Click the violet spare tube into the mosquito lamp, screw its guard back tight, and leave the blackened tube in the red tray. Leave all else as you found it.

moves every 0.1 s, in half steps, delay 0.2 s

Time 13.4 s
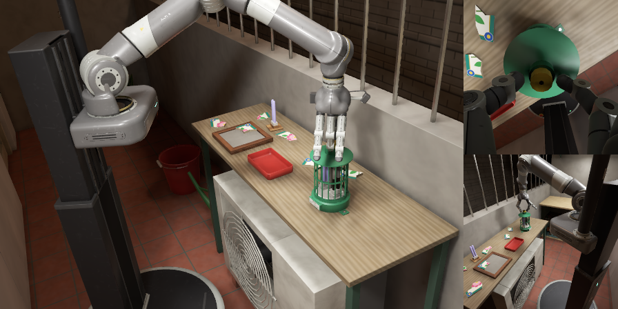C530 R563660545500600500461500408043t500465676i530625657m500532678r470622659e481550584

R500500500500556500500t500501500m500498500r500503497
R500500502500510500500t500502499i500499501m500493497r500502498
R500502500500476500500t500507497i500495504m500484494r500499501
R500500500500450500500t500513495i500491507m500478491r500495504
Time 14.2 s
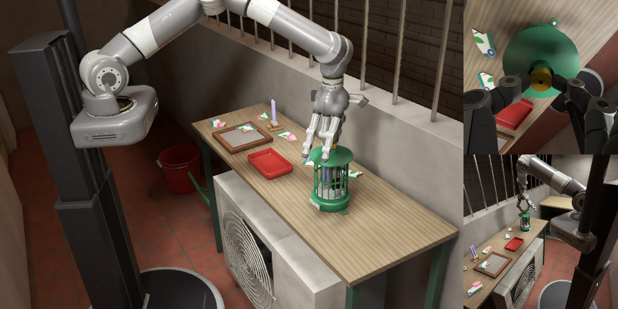C530 R562660545500600500443500418025t500475675i530617663m500523677r470616664e481553587

R500498502500390500500t500512496i500492505
R502498501500392500500i500492505
R502498501502392500500i500492505r500500499
R502498501502392501500i500492504r500499500
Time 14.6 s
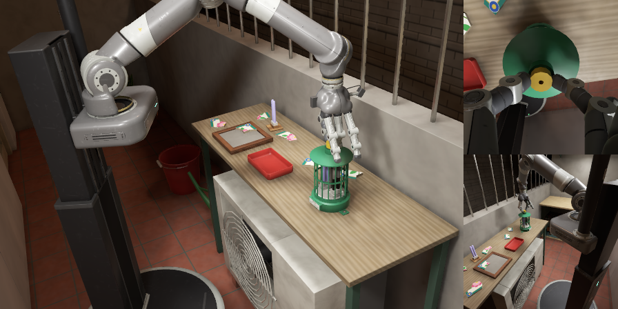C530 R562660545500600499532499405025t500475675i530606670m500523677r470608670e481547579

R502498501500392502500
R502498501500392500500i500496502r500494503
R502498501502392500500i500497501r500493504e498486466
R500498502500392500500r500493504
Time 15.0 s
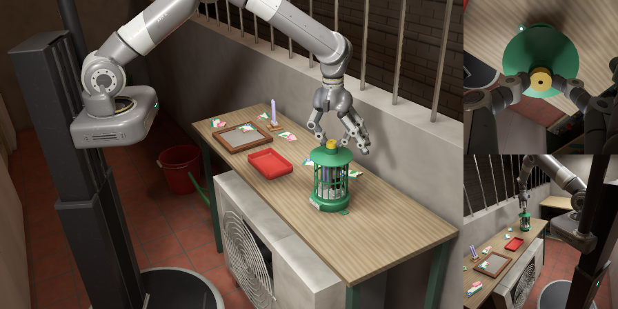C530 R562660545500600500592500461025t500475675i530597675m500523677r470607670e480542570

R500498502500392500500r500494503
R500498502500394500500
R502498501500394500500
R500498502500392502500m500480493r500497501
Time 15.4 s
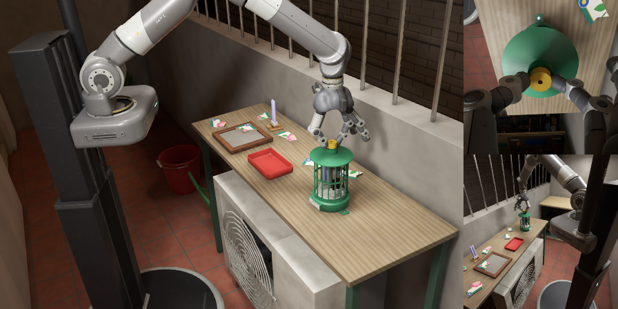C530 R562660545500600500591500542025t500474675i530595676m500522677r470598675e480539562

R500498502500392502500
R502498501502392500500
R502498501502392500500
R502498501500394500500e499500471
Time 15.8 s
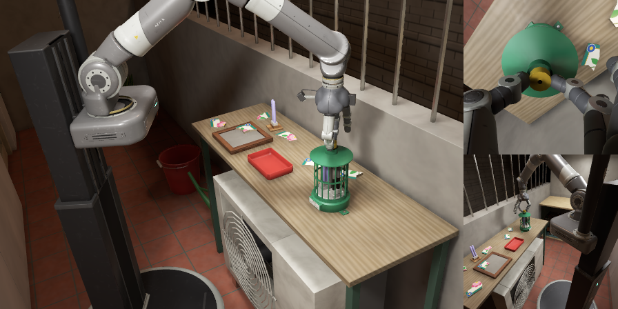C530 R562660545500600500530500595025t500474675i530595676m500522677r470595676e479538553

R502498501500394500500
R502498501500392500500
R502498500500392500500
R502498500500400500500
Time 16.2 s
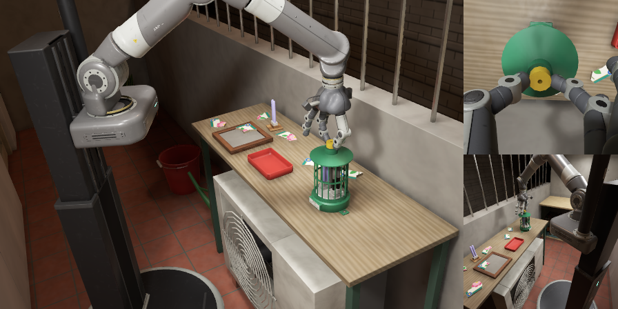C530 R562660545500600500450500586025t500474675i530595676m500522678r470595676e479538546

R502496501500438500500
R502494501
R502494501
hold
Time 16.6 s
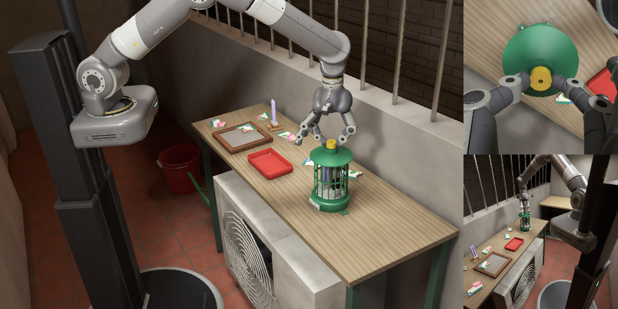C530 R562660545499600500410500543025t500475675i530595676m500523678r470595676e479539539

hold
R502496501500504498500t500506498m500489496
R502498501500510498500t500499500m500499500
R502498501500528500500t500498500m500501500
R502500500500550500500t500497500m500502500
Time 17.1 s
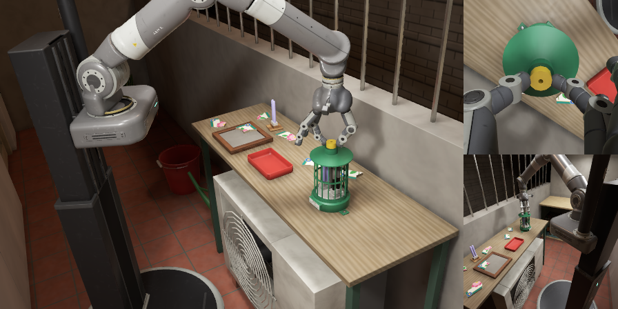C530 R562660545500600500411500545026t500475675i530595676m500524678r470595676e478539539

R500502500500576500500t500496500m500503499
R500502498500598500500t500493500i500509496m500507499r500509496e501498535
R500500500500608500500i500519490r500519490
R498498500500608500500i500520488m500504500r500522486
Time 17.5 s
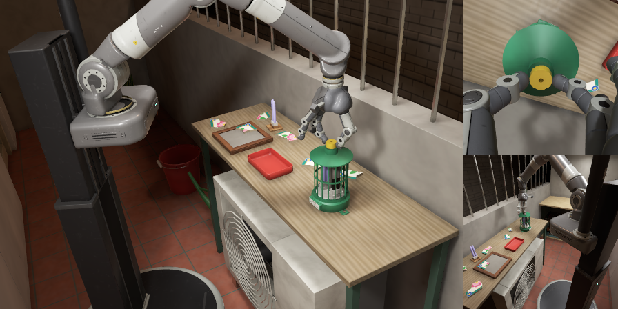C530 R563660545500600500440500580033t500471675i530595676m500527678r470595676e479538542

R498498500500606500500i500516489r500517487
R500500498500606500500i500512491r500510492
R500502500500608500500i500508493r500507494
R498502500500608500500i500505496r500505496
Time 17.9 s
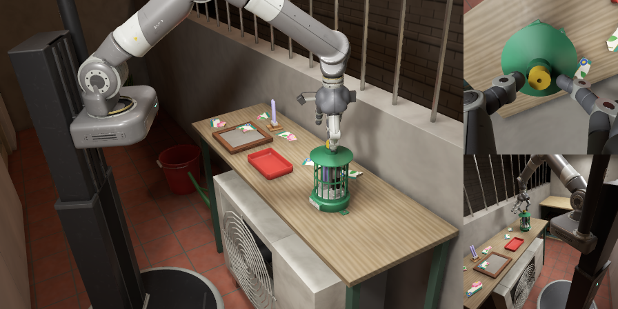C530 R563660545500600500519500598043t500466675i530617663m500532678r470618662e479538550

R498500500498606500500
R500498498498606500500e503506545
R500500500500608500500
R500500500500608500500
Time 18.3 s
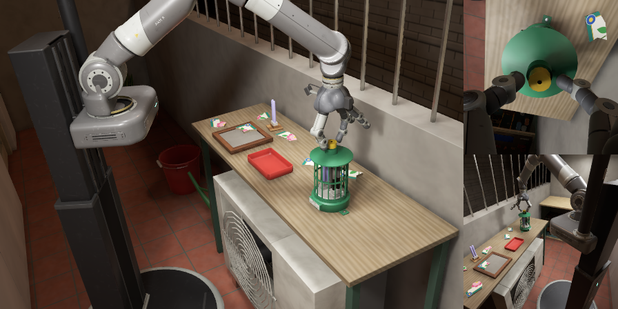C530 R562660545500600500586500551043t500466675i530625657m500532678r470625657e479539558

R500500500500606500500
R500500500500606498500
R498500500500606498500
R498500500500606500500e503520543
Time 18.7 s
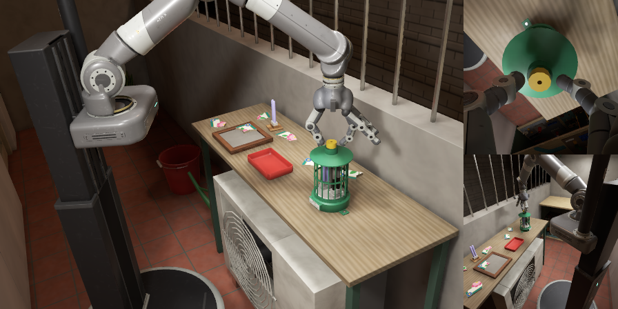C530 R563660545500600500598500480043t500466675i530624657m500532678r470625657e480541567

R500500500500606500500
R500500500500606500500
R500500500500608500500
R500500498500608500500
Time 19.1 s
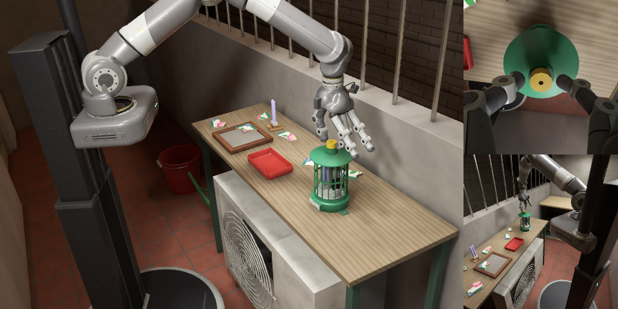C530 R563660545500600500542500409043t500466675i530624657m500532678r470625657e480545576

R500502500498606500500
R500502500498606500500t500503500m500496500
R500500500500606500500t500511500m500488500
R500500500500598500500e503536536
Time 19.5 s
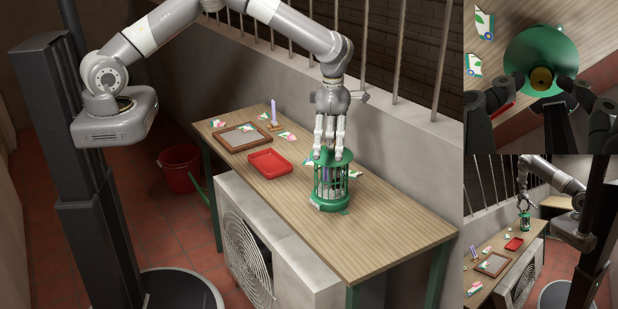C530 R563660545500600500461500408043t500466675i530624657m500532678r470625657e481550584

R500500498500558500500t500507500m500494500
R500500502500510500500t500500499m500496498r500498502
R500500500500476500500t500504498i500496504m500487495r500493506
R500500500500452500500t500509496i500492507m500480491r500493506
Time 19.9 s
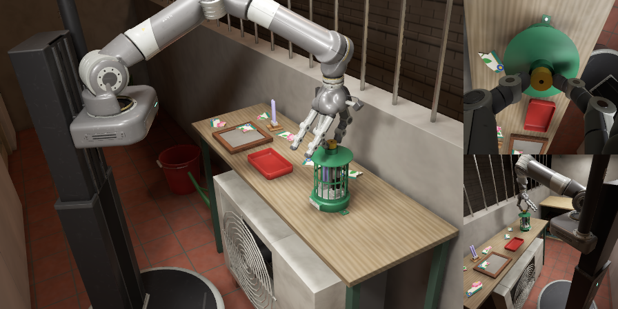C530 R563660545500600500418500443027t500474676i530624657m500525679r470625657e482556590

R500500502500424500500i500491507m500481492r500492506
R500498502500402500500t500512496i500492506m500478492r500492506
R500498502500392500500i500492506m500479493r500492506
R500498502500390500500i500492505r500492505
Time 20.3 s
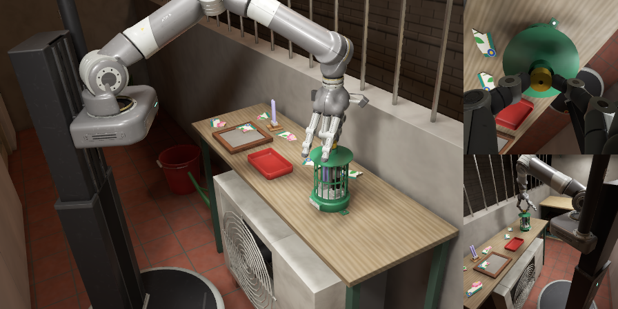C530 R562660545500600500451500413025t500475674i530616664m500523677r470616664e482553587

R500498502502392500500i500492505r500492505
R502498501502392500500i500494504r500492505
R502498501500392500500i500493504r500492505
R500498502500392500500e498484468
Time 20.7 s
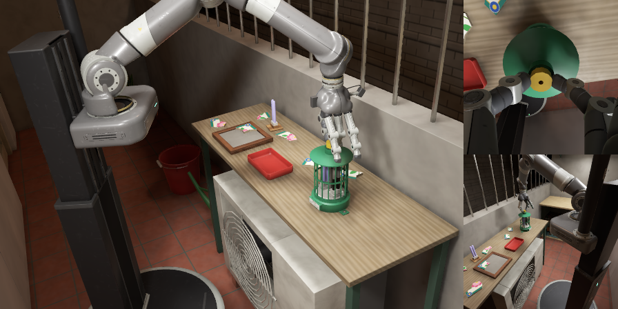C530 R562660545500600500532500405024t500475675i530606671m500523678r470606670e481546578

R500498502500392500500i500497501r500496502
R500498502500392500500i500497501
R502498501500394502500i500497501r500498501
R502498501500394502500i500496502r500498501
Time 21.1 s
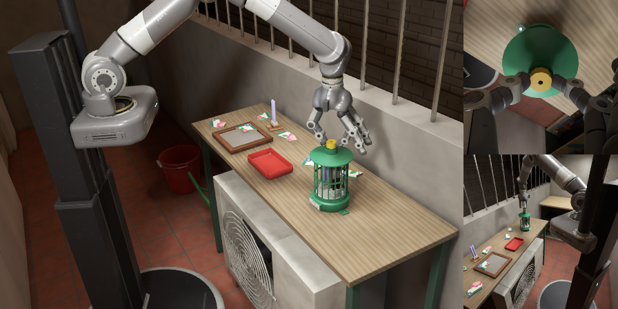C530 R562660545500600499592499461024t500475675i530600674m500523678r470599675e480542571

R500498502500392500500i500496502
R500498502502392500500
R500498502500392502500
R500498502500392502500
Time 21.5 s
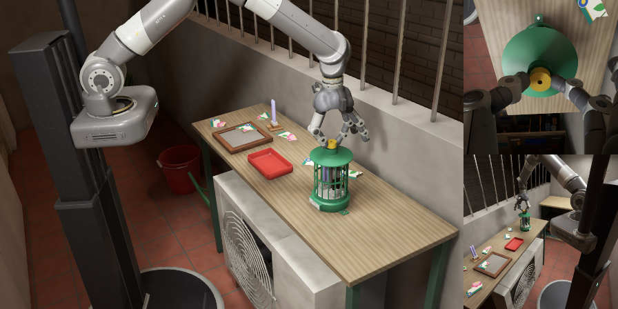C530 R562660545500600500591500542024t500474675i530596676m500522677r470598676e479539562

R502498500500392500500e498496469
R502498500500394500500
R502498500500394500500
R502498500500392500500
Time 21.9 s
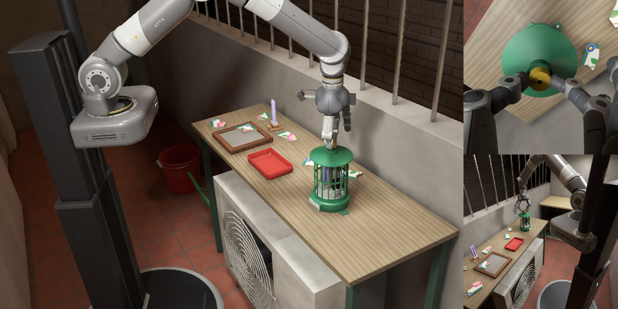C530 R562660545500600500530500595024t500474675i530595676m500521677r470597676e479538553

R502498500500392500500
R502498501500392500500
R504498501500392500500
R504498501500402500500
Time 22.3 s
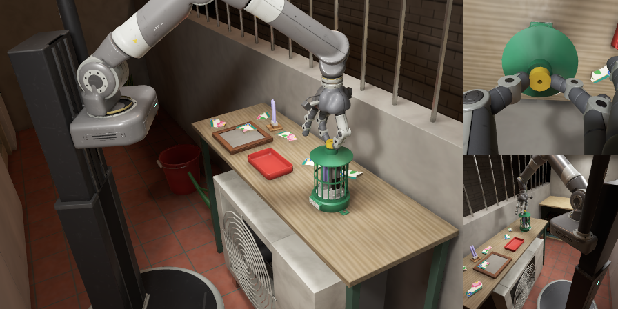C530 R562660545500600500449500586024t500474675i530595676m500522678r470597676e479538546

R504496501500440500500
R504494501500480500500
hold
R502494501
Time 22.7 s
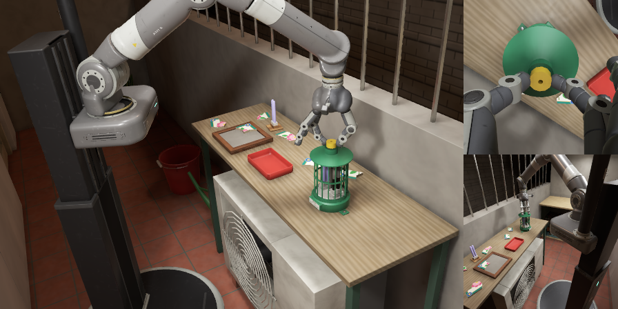C530 R562660545500600500410500544024t500475675i530595676m500522678r470597676e478539539

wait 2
R502496501500504500500t500506498m500489496
R502496501500510500500t500499500m500499500
R502498501500528498500t500498500m500501500
R502500501500550498500t500497500m500502500
R500502500500576500500t500496500m500503499e501498529
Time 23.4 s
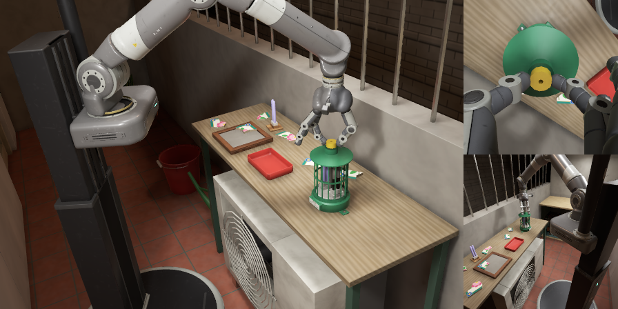C530 R562659545499600500411499546026t500474675i530595676m500524678r470597676e479539539

R500502498500598500500t500493500i500508496m500508499r500508496
R500500500500606500500t500495501i500517491m500507500r500516491
R498500500500608500500i500520487m500504500r500516490
R498500500500608500500t500498500i500518487r500511492
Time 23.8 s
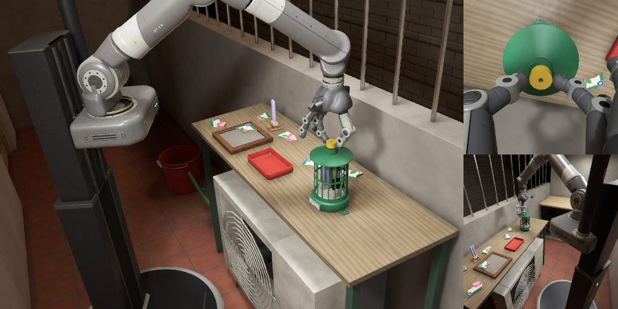C530 R563660545500600500440500580032t500471675i530595676m500527678r470598676e479538545

R500500500500606500500t500499500i500513490r500505496
R500500498500606500500t500499500i500509493r500506495
R498500499500608500500r500507494e503502543
R498500500500608500500i500502498r500506496
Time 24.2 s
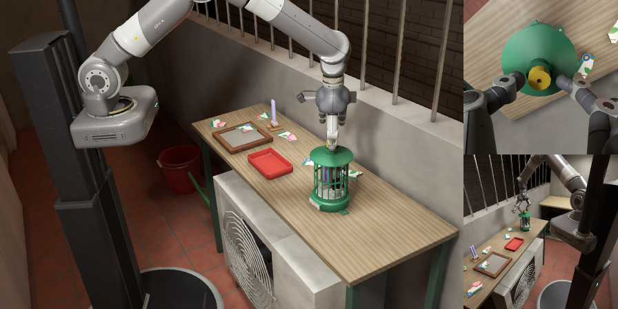C530 R563659545500600500530500596042t500466676i530620661m500532678r470612668e479538552

R500500502498606500500r500506495
R500500500498606500500
R500500498500608498500r500508493
R498500500500608498500
